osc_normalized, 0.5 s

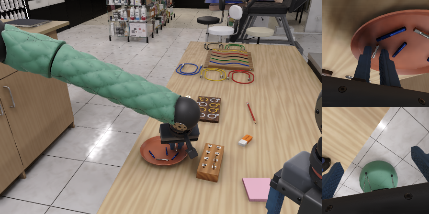R 820 -145 208, 0 0 -100, 0 -100 0, 110. L 971 337 19, 24 44 -87, -88 48 0, 14. Camera 530 -210 547, 50 72 -48, 81 -58 -2

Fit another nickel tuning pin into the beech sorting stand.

[0.000, 0.000, 0.000, 0.000, 0.000, 0.000, -1.00, -0.001, -0.003, 0.001, 0.000, 0.000, 0.000, 1.00]
